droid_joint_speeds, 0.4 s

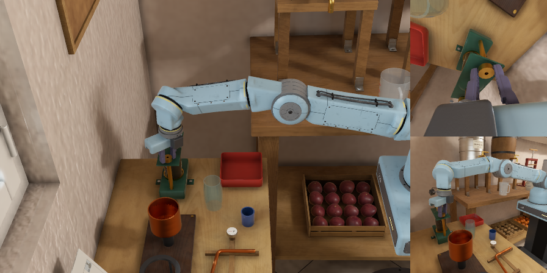R joints 4 73 3 26 -32 91 -158, 800 -48 167, 8 -3 -100, 77 63 4, 25. Torso joints 580. Camera 545 1181 1224, 10 -78 -62, -100 -7 -6

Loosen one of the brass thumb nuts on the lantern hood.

[0.01, -0.02, 0.02, 0.06, 0.00, -0.04, -0.11, 0.45, 0.000]
